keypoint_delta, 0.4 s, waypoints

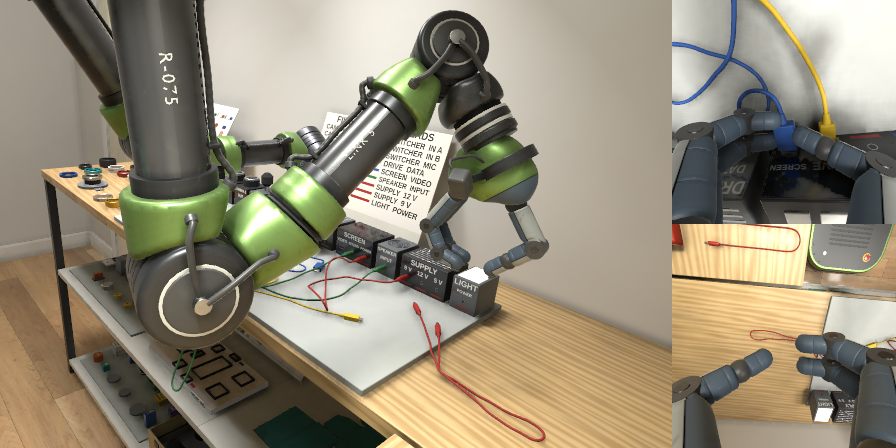R 173 215 492, 0 100 0, -81 0 58, 20, tips 0 -19 130, 12 18 131, -12 18 131. L -51 419 1097, 10 99 -7, -47 11 88, 10, tips 0 16 127, 12 -11 130, -12 -12 132. Base. Camera 447, 2 33 95, 100 -7 0

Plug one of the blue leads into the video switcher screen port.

R501500501504501498496501503t500499500i500500500m500500500 L505498516519496479509496497t500486490i500514492m500515490 B500501500
